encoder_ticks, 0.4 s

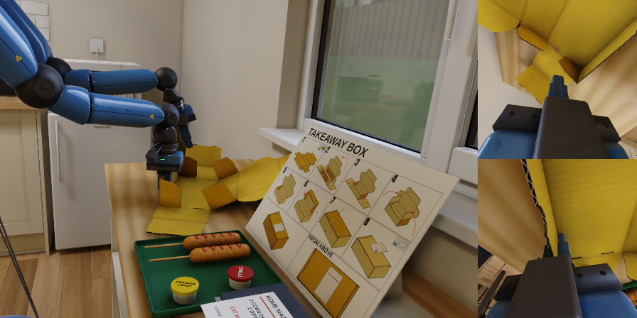R joints -18 29 53 -1 -81 -49, 576 -56 18, 1 -1 -100, 92 -39 2, 7. L joints -10 30 68 -4 -76 -78, 686 121 121, 37 1 -93, -93 -3 -37, 0. Torso joints 757. Base. Camera 373 -1096 417, 37 89 -26, 93 -36 7
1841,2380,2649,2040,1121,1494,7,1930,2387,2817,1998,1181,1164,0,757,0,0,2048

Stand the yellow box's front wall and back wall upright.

1813,2261,2836,2044,1059,1374,0,1947,2369,2848,2003,1170,1136,0,757,0,0,2048
